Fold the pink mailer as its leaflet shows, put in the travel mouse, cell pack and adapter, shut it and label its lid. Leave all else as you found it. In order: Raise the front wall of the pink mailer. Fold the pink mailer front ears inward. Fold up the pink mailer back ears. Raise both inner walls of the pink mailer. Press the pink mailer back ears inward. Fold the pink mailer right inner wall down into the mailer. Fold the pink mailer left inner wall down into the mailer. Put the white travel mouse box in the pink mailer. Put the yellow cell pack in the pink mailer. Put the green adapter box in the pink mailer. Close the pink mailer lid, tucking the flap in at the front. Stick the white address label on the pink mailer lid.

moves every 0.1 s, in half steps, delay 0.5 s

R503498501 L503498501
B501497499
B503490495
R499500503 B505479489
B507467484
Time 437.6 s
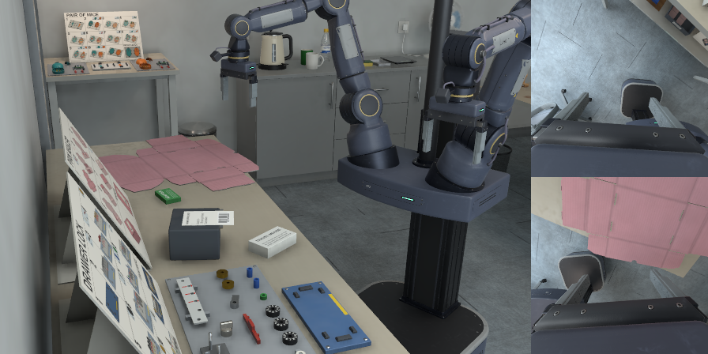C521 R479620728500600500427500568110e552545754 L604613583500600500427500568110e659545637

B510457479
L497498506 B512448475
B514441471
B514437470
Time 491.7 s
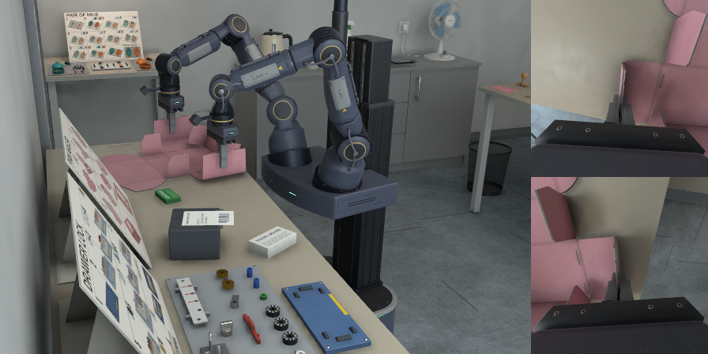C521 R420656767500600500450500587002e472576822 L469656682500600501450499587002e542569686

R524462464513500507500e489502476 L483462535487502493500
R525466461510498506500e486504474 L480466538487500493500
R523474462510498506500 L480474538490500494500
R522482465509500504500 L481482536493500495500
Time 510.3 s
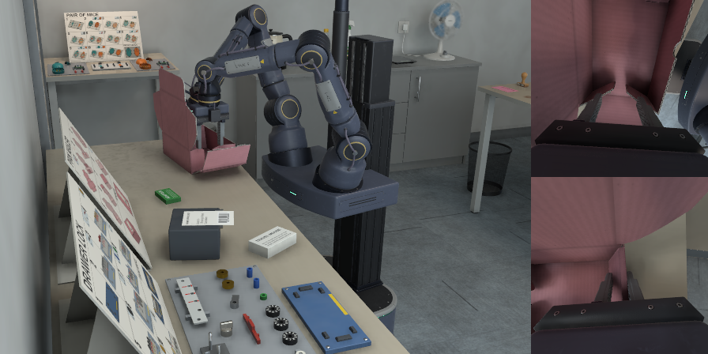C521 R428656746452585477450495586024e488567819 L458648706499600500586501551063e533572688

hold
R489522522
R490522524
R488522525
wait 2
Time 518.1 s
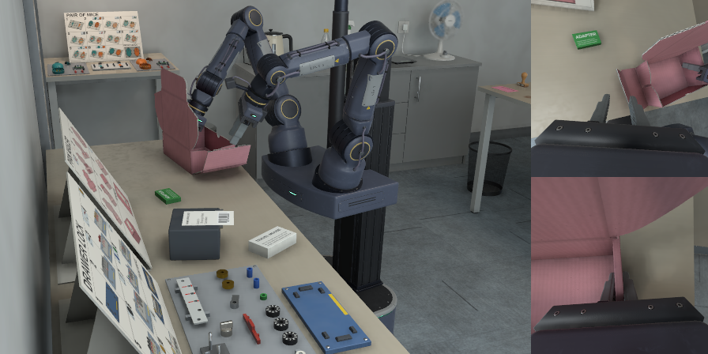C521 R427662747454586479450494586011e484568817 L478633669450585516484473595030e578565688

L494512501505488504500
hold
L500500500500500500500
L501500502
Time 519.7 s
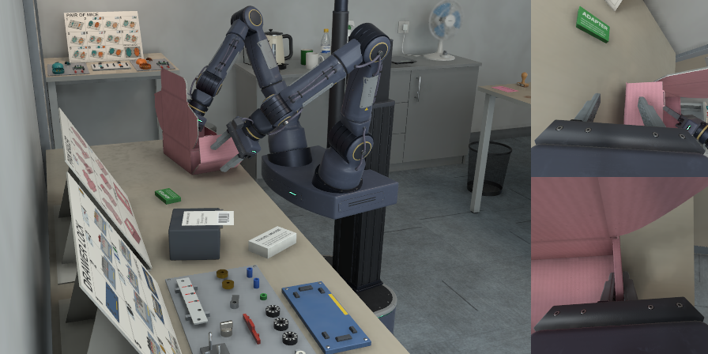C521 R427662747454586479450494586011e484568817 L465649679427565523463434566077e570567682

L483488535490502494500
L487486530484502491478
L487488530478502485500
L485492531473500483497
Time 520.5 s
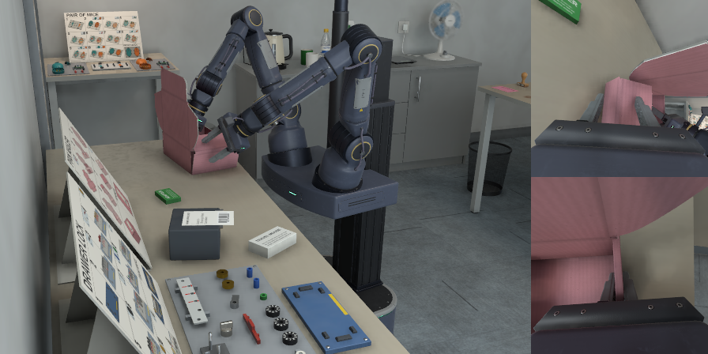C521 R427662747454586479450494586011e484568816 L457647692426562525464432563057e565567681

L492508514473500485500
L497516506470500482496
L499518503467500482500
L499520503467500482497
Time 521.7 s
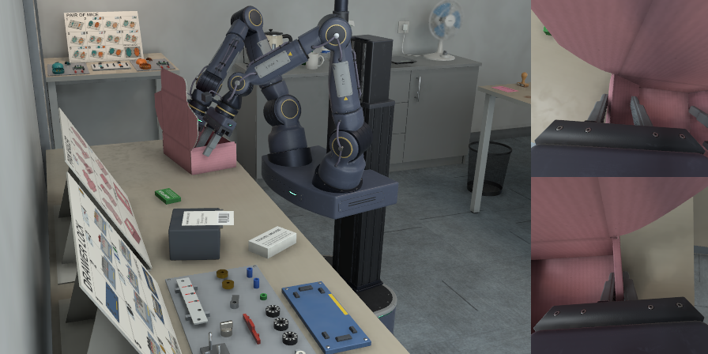C521 R427662747454586479450494586011e484568816 L453652700452585479450494586041e548562713

L508516486493500495500
L513506482486500492490
L513504482488500491490
L508502486493498495490
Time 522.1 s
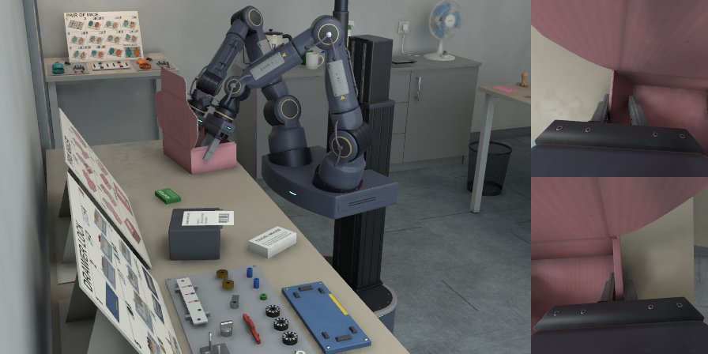C521 R427662747454586479450494586011e484568816 L453657700455586474450500587033e544563716

L506500490496498497491
L505500493497498499492
L503500494497498499493
L504500495496498497493
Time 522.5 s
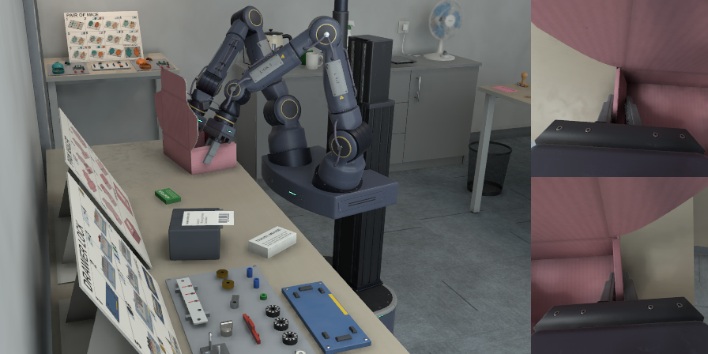C521 R427662747454586479450494586011e484568816 L454658697458585470451506587019e544564718

L504500495496498497494
L504500495495498496494
L504500495494498497504
L503506496
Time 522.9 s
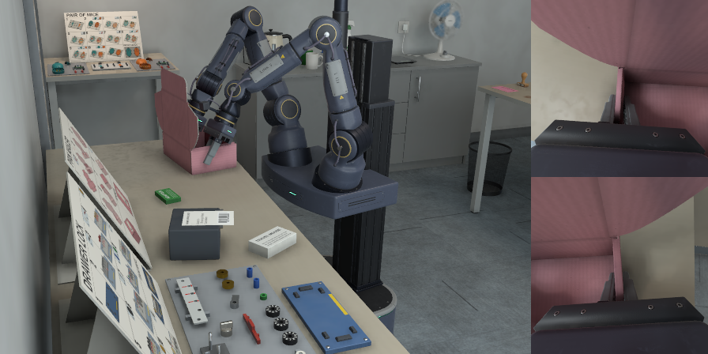C521 R427662746454586479450494586011e484568816 L455659697458586470451506587013e544564718

L503516496
L503526496
L503534496
L504540498
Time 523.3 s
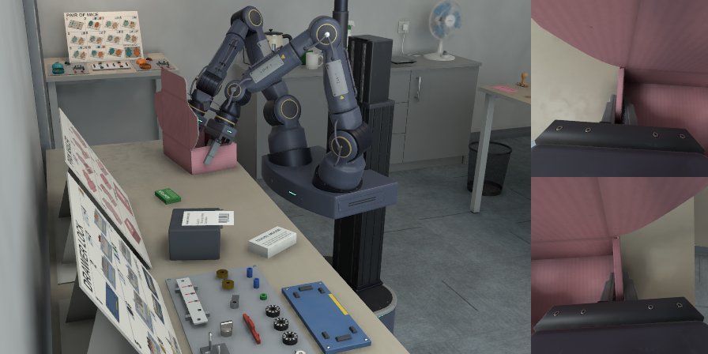C521 R427662746454586479450494586011e484568816 L455659697458586470451506587011e544564718

L504540498497500495504
L504536498
hold
L501530497
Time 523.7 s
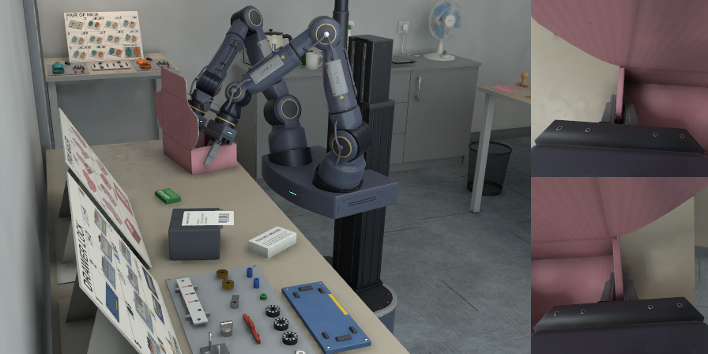C521 R427662746454586479450495586011e484568816 L455660696457585470451506587012e543564718

hold
hold
R498504505506504506519 L501514497493498499519
R498500505 L501502497
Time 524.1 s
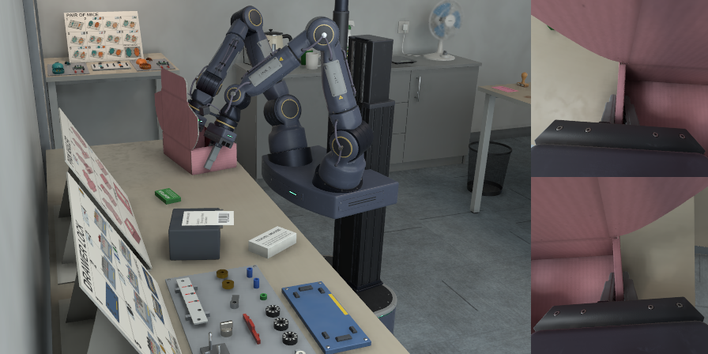C521 R427662746454586479450495586011e484568816 L455662696459586471451506587012e541564718

L499500498
R498498505 L499500498
hold
L500504500496500502500
hold
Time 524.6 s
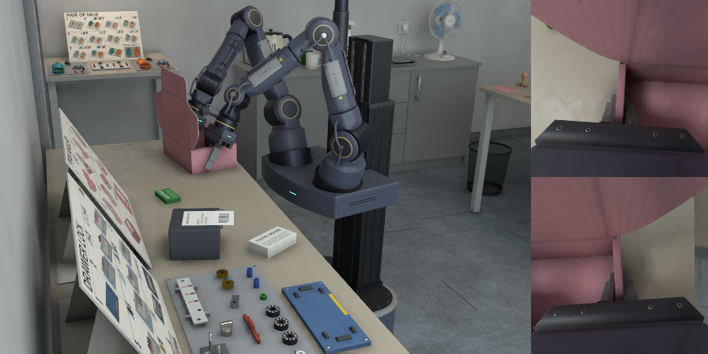C521 R427662746454586479450495586011e484568816 L455662697459587471451506587012e541564717

hold
hold
hold
R503500501 L500502500
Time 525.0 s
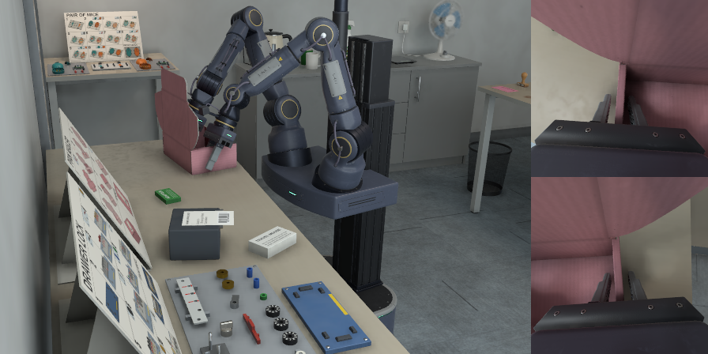C521 R427662747453586481451492587030e484568816 L455662696460586469451508587031e541564719

R503492501e496492502 L500494500e496492514
R503478501e496480502 L498480501e496480514
R500464500e497464499 L498464501e496464509
R502454499e500456500 L501454502e501456502
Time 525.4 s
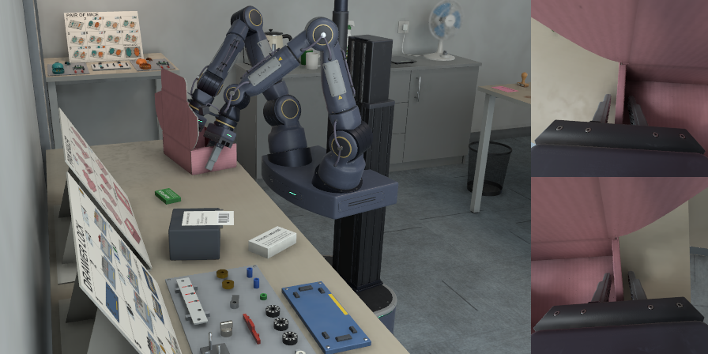C521 R427662747452586482451491587030e484568816 L455662696460586469451508587031e541564719

R502444499e504454503 L503444501e505452497
R503444501e505454504 L503446501e505454497
R503452501e501456502 L503452501e502456499
R503458501e497458499 L502456499e498458501
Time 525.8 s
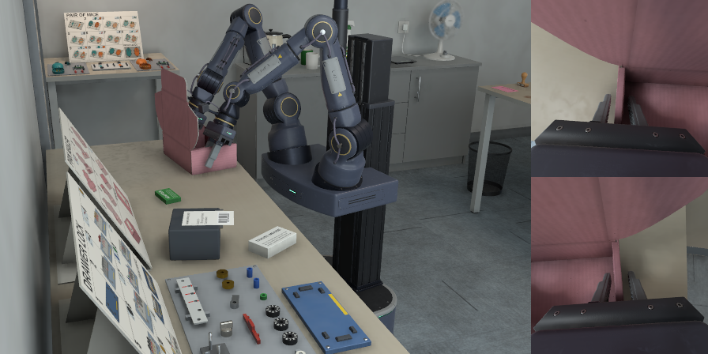C521 R427659747452586482451491587030e484566816 L455659696460586469451508587031e541563720

R502458499e499458498 L502456499e498458501
R502458499e499458498 L502458499e498458501
R502454499e499456498 L503456501e498456501
R503456501e498456501 L503456501e497456499
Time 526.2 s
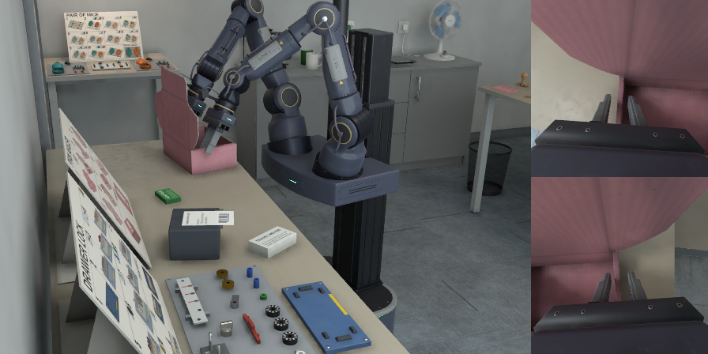C521 R427647747452586482451491587030e485555817 L455647696459586468451508587031e542551720

R501454502e498456501 L502454499e497456499
R501456502e497456499 L502456499e497456499
R502456499e499456498 L502458499e496456502
R504458498e499458498 L503458501e498458501
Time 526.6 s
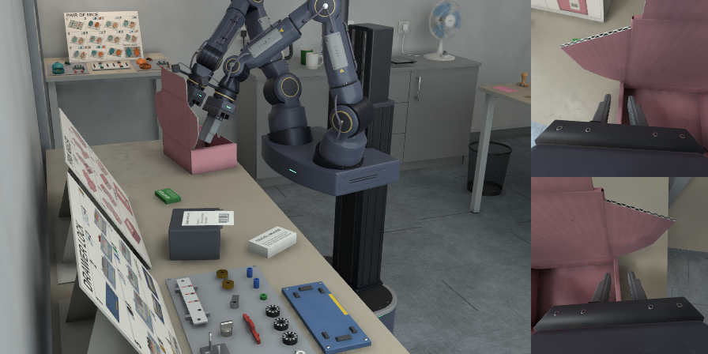C521 R427638747452586482451491587030e485546817 L455639696459586468451508587031e542542720

R502456499e499456498 L503456501e498458501
R503456501e500456500 L503454501e500456500
R503456501e497456499 L502458499e498456501
R503462501e494458497 L502462499e492458502
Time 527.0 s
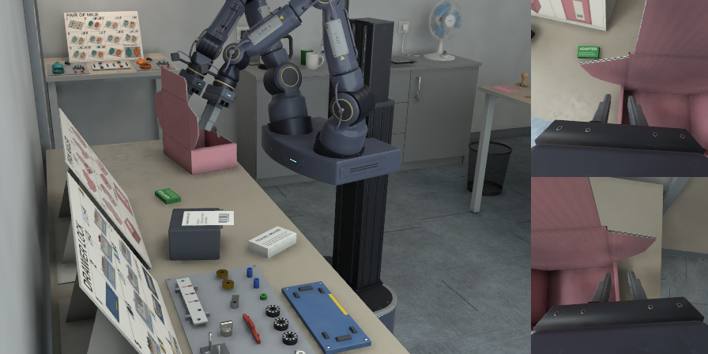C521 R427630747452586482451491587030e485539817 L455631696459586468451508587031e542535720

R502474499e493466495 L503476501e491466505
R502488499e494482497 L503488501e495482503
hold
hold
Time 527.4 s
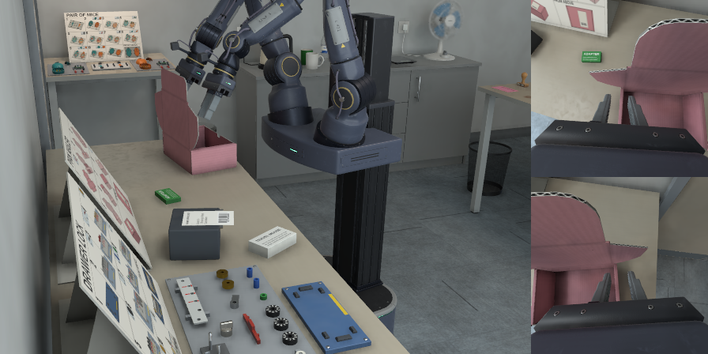C521 R427621747452586482451491587030e485528817 L455621696459586468451508587031e542524720

hold
hold
R509496516500490500505 L539498479
R516498533500480500510 L577502458
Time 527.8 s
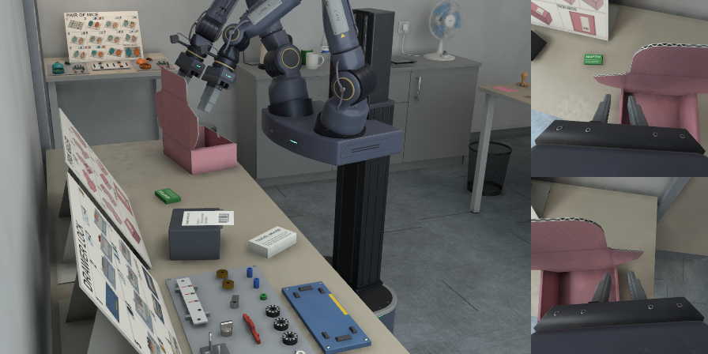C521 R427618747452586482451491587030e484523816 L455618696459586468451508586031e541520721

R523498542499476498500 L598512446
R525500541501476497515 L596524445500498500503
R522502540501474497500 L584532438504496495500
R524504539501474497505 L572534428508494493509
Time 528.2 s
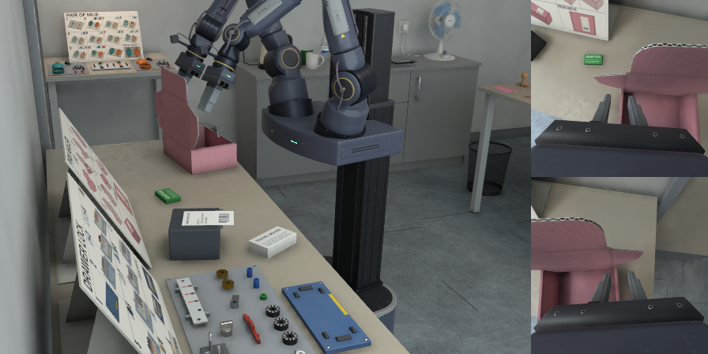C521 R427618747452586481451491587030e484523816 L455618696459586468451508587031e541520721

R526502538501476497500 L559530415510490490500
R529502536501476497505 L547522406510490490513
R527504537501474497500 L537516397510490490500
R528504535501474497505 L535514397509492491507
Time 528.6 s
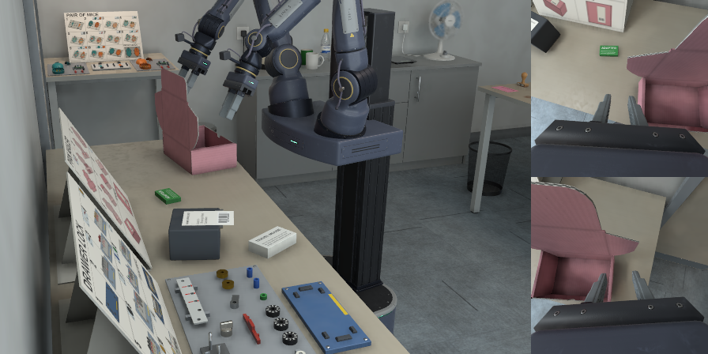C521 R431618755457586474437492577045e492522823 L473621685459586468450508586031e552517715

R528504535501474497500 L530514397509492491500
R529504536501474497505 L529512395510490490506
R529504536501474497500 L526510394511490492500
R529506536501474497505 L525510393510490492507
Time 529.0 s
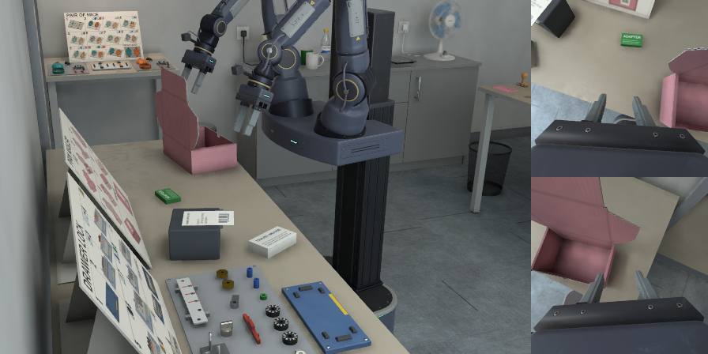C521 R436618763464587467424493565055e501521826 L484627668467590473446505584047e555517702

R531506536501474497500 L525510393509492491500
R528506535501474497505 L523510396509492491507
R529504536501474497500 L524512393510492490500
R529504536501474497505 L524514393511490492507
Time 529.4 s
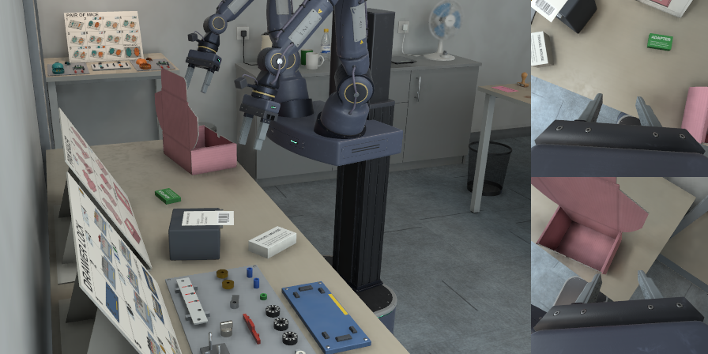C521 R441620770472588461414495551065e508520827 L490630646475594478441503580060e554520690

R529504536501476497500 L524514393510490492500
R529506536501476497505 L524516393509490491503
R529506536501476497500 L523520396509492491500
R529506536501474497505 L523526396509492491500
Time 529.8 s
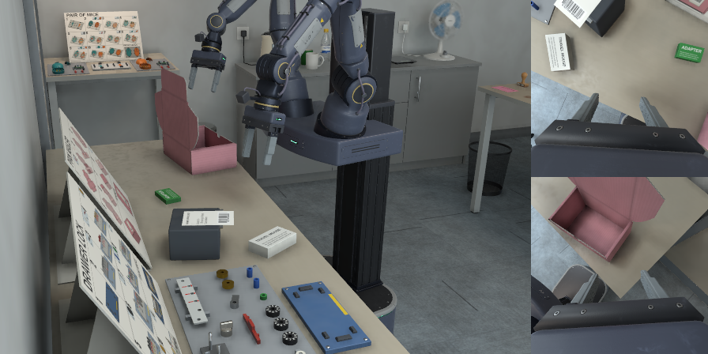C521 R447621778482588457405497532075e514520828 L495633622483597484436501576074e547527676

R529506536501476497500 L521534402509492491500
R526506536501476497500 L521544404509490491500
R517502523501484497500 L518558420510490492500
R508500510 L515562435508492493500
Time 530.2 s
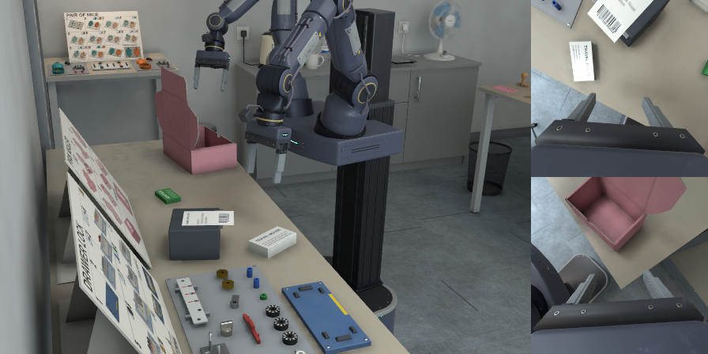C521 R453622786491589455401498515085e516520829 L499636600491599491431500572084e540539663

R504500503 L510546460504496495500
L504520482501498497500
L500502496
hold
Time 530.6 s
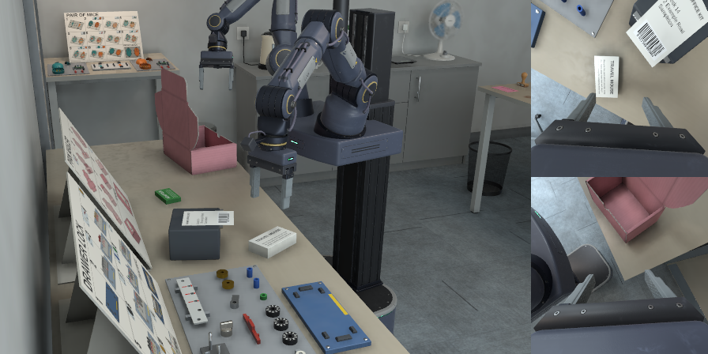C521 R458623791499589454400499501090e517520828 L503644583497600497427500568084e536552652

hold
hold
hold
R500500504 L501496502
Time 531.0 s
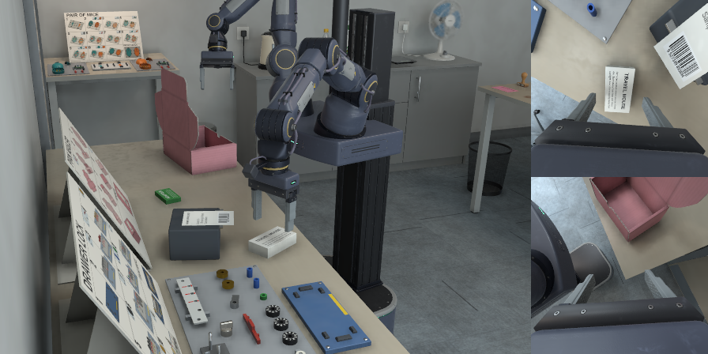C521 R458623792500589454400500500090e517520828 L504652575500600501425500566084e533568644

R500502504 L499496503
hold
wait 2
L500520500500498500495
L499544498500498500491
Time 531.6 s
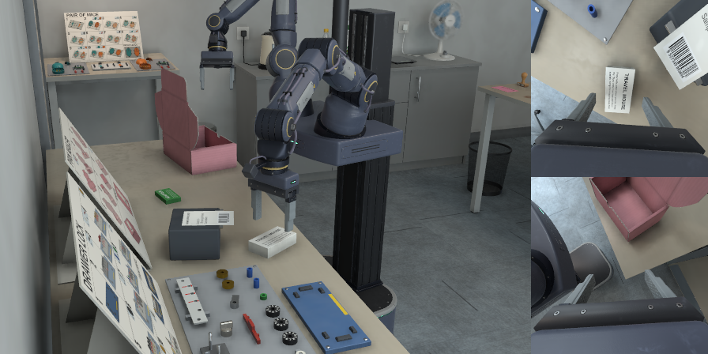C521 R458623792500589454400500500090e517520828 L504652575500600500425500566084e533568644

L499560498
L498554496
L499534498
L502512499498498501500
hold
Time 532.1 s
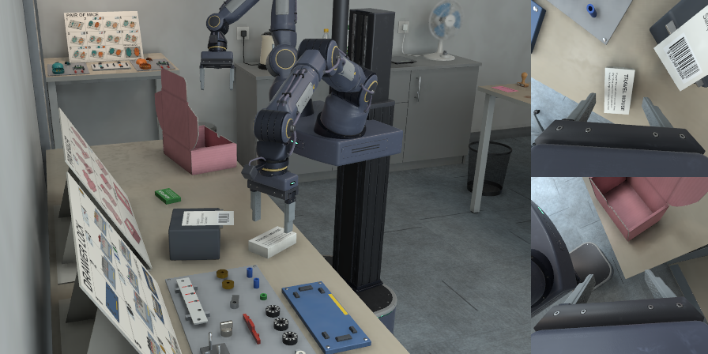C521 R458624792500589454400500500090e516520828 L504654575500600500424500565084e533569644

L502496504500500500470
hold
hold
hold
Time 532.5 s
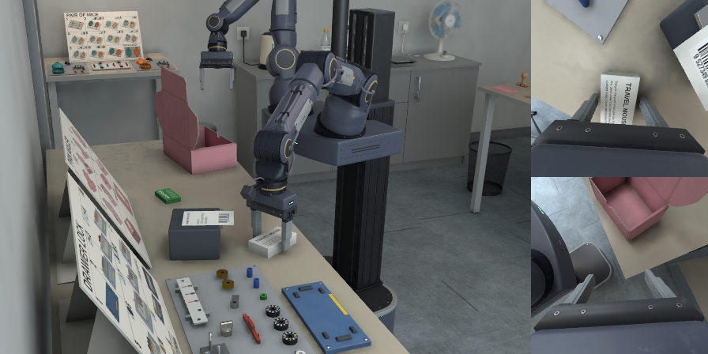C521 R458624792500589454400500500090e516520828 L504664574500600500424500565075e532576641

L501496502
L501486502
L500472500
L501454502
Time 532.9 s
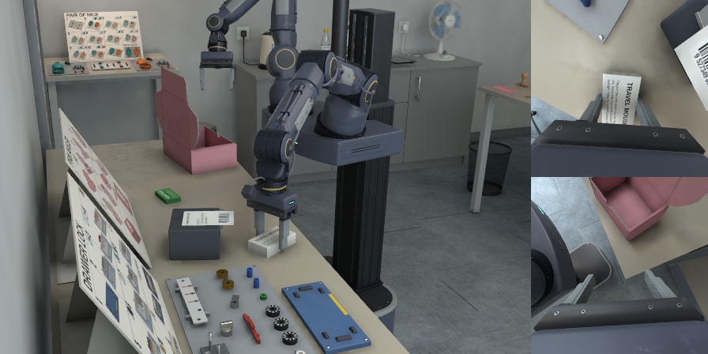C521 R458624792500589454400500500090e516520828 L504664574500600500424500565057e532576642

L501442502
L501454502
L501478502
L501494502
hold
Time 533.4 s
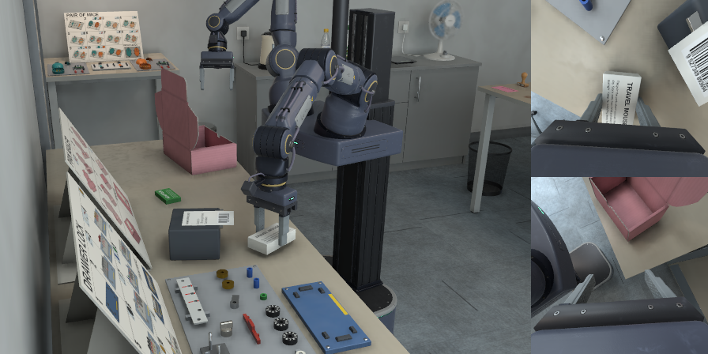C521 R458624792500589454400500500090e516520828 L504660574500600500424500565057e532574642

hold
hold
L502454504
L499410507
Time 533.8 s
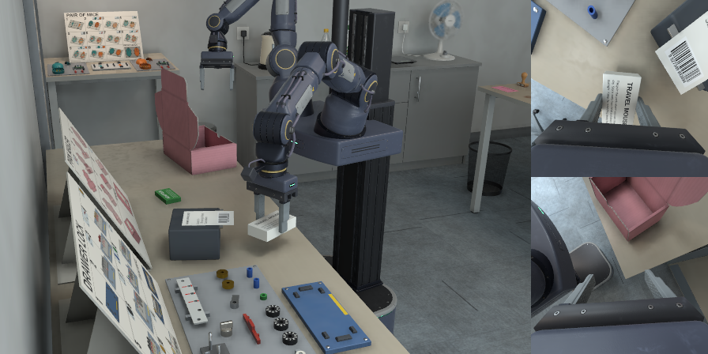C521 R458624792500589454400500500090e516520828 L504653574500600500424500565057e533571643

L497392527498504501500
L493414554500506500500
L485446581500508500500
L481474599502508499500e501418564
L481492611502508499500
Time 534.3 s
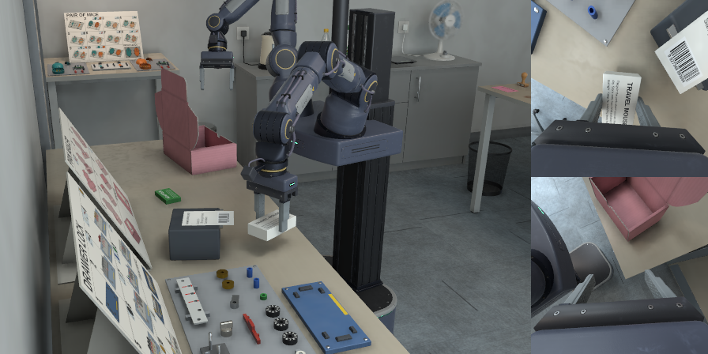C521 R458624792500589455400500500090e516520828 L504648574500600500424500565057e534566645

L479496612500508500500
L479496612500508500500
L480496614500508500500
R501498502 L481496611502506499500
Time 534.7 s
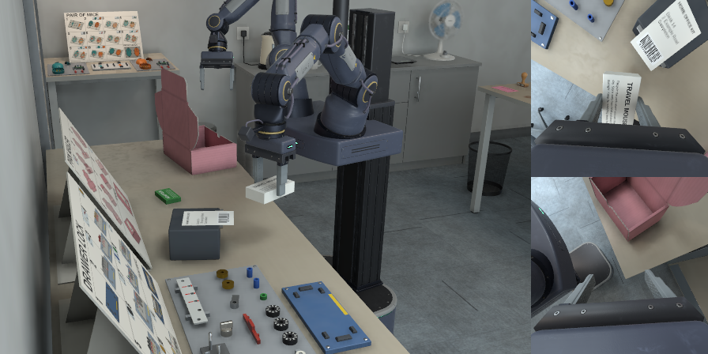C521 R458624792500589454400500500090e516520828 L501633586500600500427500568057e535549655

L479498612502508499500
L480498614502508499500
L481498611501508502500
L480496609501508502500
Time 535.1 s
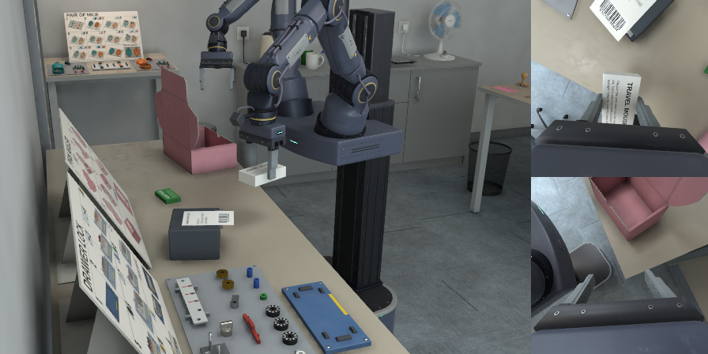C521 R458624792500589454400500500090e516520828 L497632609500600499431500572057e538536668

L477496613500508500500
L475498609500506500500
L475500612502508499500
L473498608502508499500
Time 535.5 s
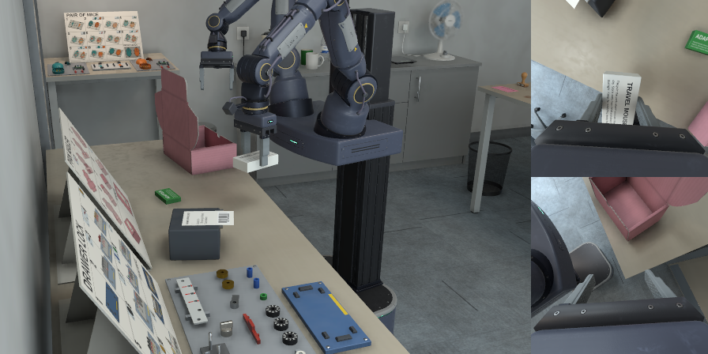C521 R458624792500589454400500500090e516520828 L493632629500600500434500575057e540530675

L469498606500508500500
L465498606500508500500
L464500604500508500500
L456500602501508502500
